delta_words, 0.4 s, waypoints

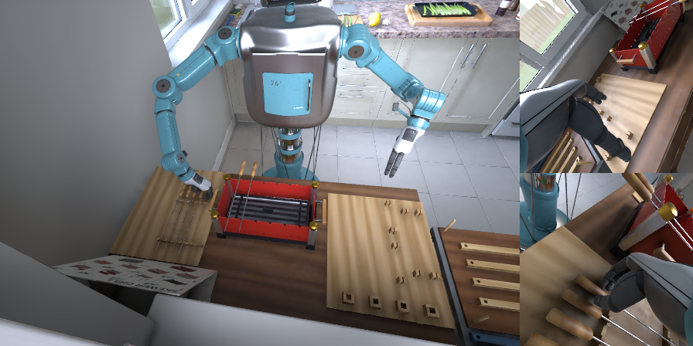R -318 886 649, -25 96 7, 94 26 -23, 21, tips 15 29 125, 21 64 126, 4 65 126. L 421 704 615, 0 100 0, 56 0 83, 96, tips 15 13 123, 21 -104 125, 4 -106 125. Base. Camera 921, -6 76 64, 100 8 0

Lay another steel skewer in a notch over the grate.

R left 3 down 4 away 1 tipnear 1 close 21t500505500i500492500m500493500 L right 0 tipaway 0t500501499i501498499m501500499 B500500500
